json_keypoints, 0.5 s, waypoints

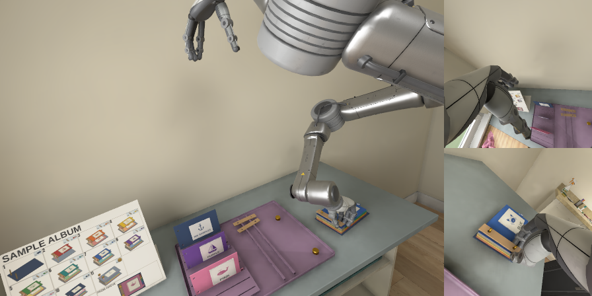R 401 -113 47, -2 -3 -100, -49 -87 4, 17, tips 16 34 135, 24 67 135, 7 66 136, -11 61 131. L 691 75 706, 0 0 -100, -100 0 0, 104, tips 9 10 133, 25 -112 135, 6 -113 135, -11 -113 131. Base. Camera 379 609 690, 51 -77 -38, -86 -48 -18
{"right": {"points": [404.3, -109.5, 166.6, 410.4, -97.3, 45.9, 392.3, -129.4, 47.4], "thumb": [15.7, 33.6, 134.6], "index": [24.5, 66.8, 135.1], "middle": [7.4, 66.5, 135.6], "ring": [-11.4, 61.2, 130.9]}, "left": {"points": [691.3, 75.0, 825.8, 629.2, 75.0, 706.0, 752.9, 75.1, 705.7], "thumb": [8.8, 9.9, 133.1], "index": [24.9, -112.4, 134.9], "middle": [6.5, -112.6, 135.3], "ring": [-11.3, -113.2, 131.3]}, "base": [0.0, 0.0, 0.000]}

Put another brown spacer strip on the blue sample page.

{"right": {"points": [404.4, -109.5, 166.6, 413.2, -92.4, 45.7, 389.6, -134.2, 47.6], "thumb": [14.6, 26.9, 134.5], "index": [24.0, 73.1, 135.1], "middle": [7.4, 72.9, 135.8], "ring": [-11.4, 69.9, 130.9]}, "left": {"points": [691.1, 74.9, 825.9, 629.1, 75.0, 706.0, 752.8, 75.0, 705.8]}, "base": [0.0, -0.1, 0.000]}
